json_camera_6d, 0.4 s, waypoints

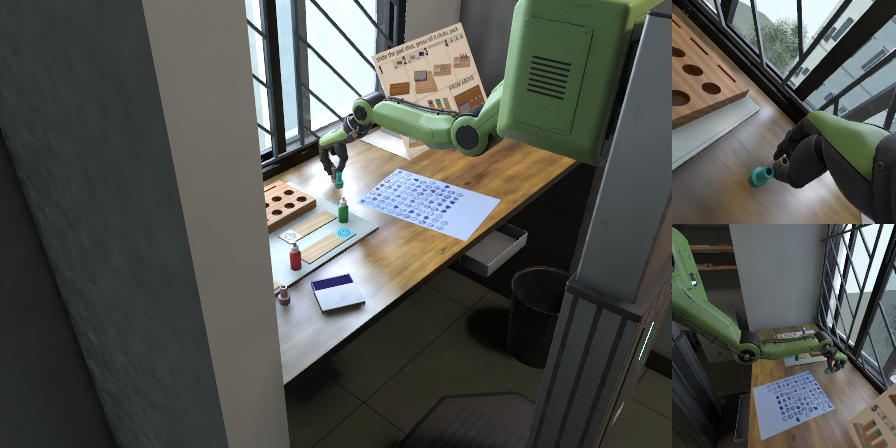R -2 -143 1567, 6 79 61, -83 -30 47, 5, tips 15 35 124, 25 56 126, 6 53 125, -10 40 59. Base. Camera 1552, -2 -82 -57
{"arm": {"position": [-0.002, -0.143, 1.567], "rotation": [-0.551, 0.536, -0.640, -0.833, -0.299, 0.466], "gripper": 0.005, "thumb": [0.015, 0.035, 0.124], "index": [0.025, 0.056, 0.126], "middle": [0.006, 0.053, 0.125], "ring": [-0.010, 0.040, 0.059]}, "base": [0.000, 0.000, 0.000]}

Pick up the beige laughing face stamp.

{"arm": {"position": [0.027, -0.175, 1.541], "rotation": [-0.598, 0.510, -0.619, -0.800, -0.333, 0.499], "gripper": 0.000, "thumb": [0.017, 0.047, 0.121], "index": [0.022, 0.046, 0.122], "middle": [0.006, 0.049, 0.122], "ring": [-0.010, 0.042, 0.056]}, "base": [0.000, 0.000, 0.000]}
